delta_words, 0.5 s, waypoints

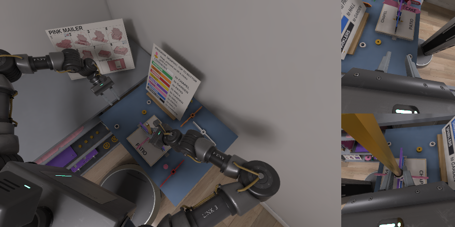R -89 801 227, -61 71 36, 52 0 86, 25. L -297 804 408, 49 71 -51, -72 0 -70, 39. Base. Camera 961, 2 92 38, 100 -2 0

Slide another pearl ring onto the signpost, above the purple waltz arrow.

R down 6 tipaway 0 open 19 L right 0 B500500500
